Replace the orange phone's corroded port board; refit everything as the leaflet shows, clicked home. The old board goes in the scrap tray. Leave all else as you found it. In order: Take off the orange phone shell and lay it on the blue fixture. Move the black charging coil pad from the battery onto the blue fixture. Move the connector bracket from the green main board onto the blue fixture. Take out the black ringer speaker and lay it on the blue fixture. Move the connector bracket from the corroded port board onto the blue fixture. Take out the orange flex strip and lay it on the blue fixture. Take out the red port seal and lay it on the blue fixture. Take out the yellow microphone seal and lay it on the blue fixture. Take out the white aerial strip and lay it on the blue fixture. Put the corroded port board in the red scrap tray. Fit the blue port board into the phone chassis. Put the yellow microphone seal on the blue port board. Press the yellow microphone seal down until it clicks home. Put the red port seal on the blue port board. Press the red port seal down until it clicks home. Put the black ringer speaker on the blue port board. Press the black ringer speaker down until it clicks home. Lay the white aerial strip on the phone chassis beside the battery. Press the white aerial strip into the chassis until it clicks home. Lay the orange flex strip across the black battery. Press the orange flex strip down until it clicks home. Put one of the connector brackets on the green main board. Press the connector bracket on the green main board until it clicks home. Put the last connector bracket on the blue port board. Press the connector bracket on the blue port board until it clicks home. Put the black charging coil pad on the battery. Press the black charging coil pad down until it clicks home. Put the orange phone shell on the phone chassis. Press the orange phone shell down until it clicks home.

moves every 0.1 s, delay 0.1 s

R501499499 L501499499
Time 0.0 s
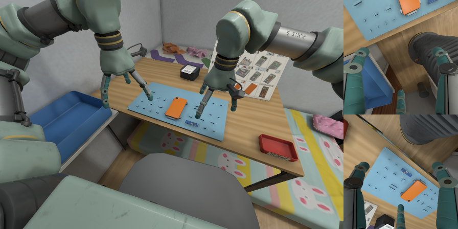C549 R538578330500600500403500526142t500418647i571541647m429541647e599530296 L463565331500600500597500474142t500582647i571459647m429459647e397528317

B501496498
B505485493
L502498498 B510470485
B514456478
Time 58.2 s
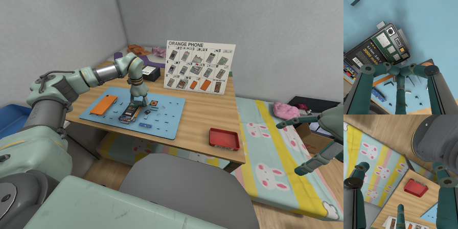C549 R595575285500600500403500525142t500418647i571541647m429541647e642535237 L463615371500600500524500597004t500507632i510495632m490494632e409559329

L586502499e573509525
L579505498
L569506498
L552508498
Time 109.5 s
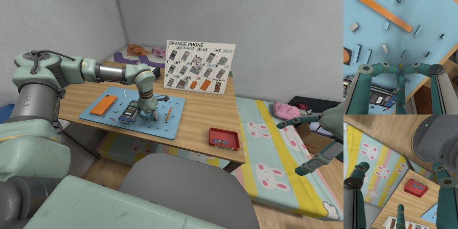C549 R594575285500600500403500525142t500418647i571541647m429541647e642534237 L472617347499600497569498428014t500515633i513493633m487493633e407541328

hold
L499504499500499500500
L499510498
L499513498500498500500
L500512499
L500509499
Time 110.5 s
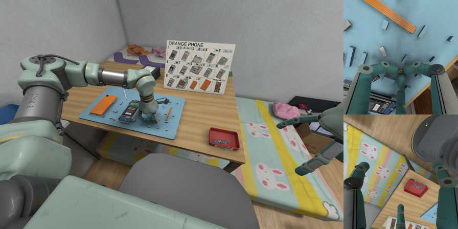C549 R594575285500600500403500525142t500418647i571541647m429541647e642534237 L472622347499600497571498429014t500515633i513493633m487493633e407544328

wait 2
Lt500495500i496502500m504502500
Li495503500m505502500
Lt500495500m505502500
Lt500495500i495503500m505503500
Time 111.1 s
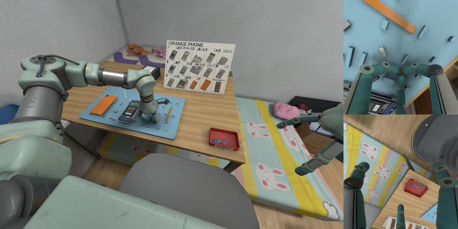C549 R594575285500600500403500525142t500418647i571541647m429541647e642534237 L472622347499600497571498429006t500511633i509495633m490494633e407544328

Lt500498500i497501500m502501500
Lt500499498i497502497m503502497
Lt500498497i496502496m504502496
hold
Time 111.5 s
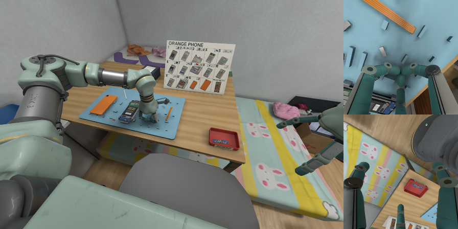C549 R594575285500600500403500525142t500418647i571541647m429541647e642534237 L472621347499600497571498429004t500510632i508495633m491495633e407544328

Lt500498499i497501498m503502498
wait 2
L499497499
L499495499
L498491499
L496487499
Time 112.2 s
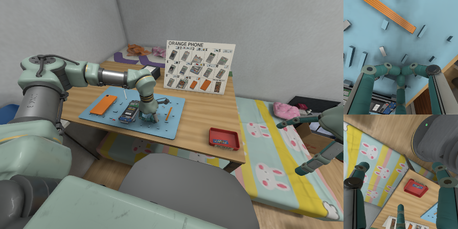C549 R594575285500600500403500525142t500418647i571541647m429541647e642534237 L472621347499600497571498429004t500510633i508495633m491495633e407544328

L487485498
L474484497501499499500
L455485494
L439487493502499499500
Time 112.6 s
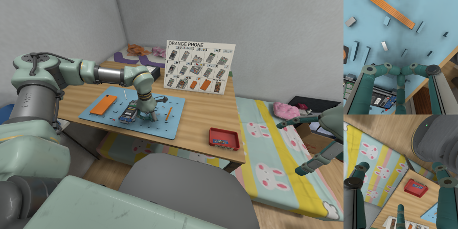C549 R595575285500600500403500525142t500418647i571541647m429541647e642534237 L468617346499600497571498429004t500510633i508495633m491495633e401542325

L435491492502499500500e447496461
L440495492502499500500e453497462
L454498493e465501470
L467500495501499500500e476502478
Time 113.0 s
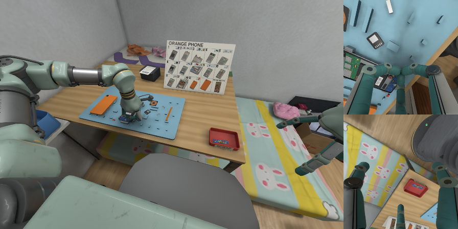C549 R594575285500600500403500525142t500418647i571541647m429541647e642534237 L448615344500600499572499430004t500510633i508495633m491495633e387541313

L481501497
L490500498
hold
hold
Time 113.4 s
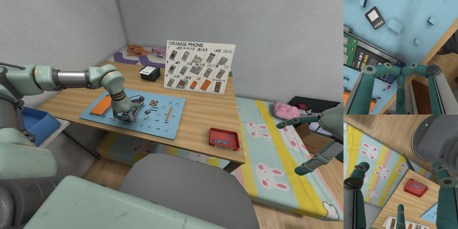C549 R595575285500600500403500525142t500418647i571541647m429541647e642535237 L443615344500600500572500431004t500510633i508495633m491495633e383542310

hold
hold
L500502499
L500506499
L500507499
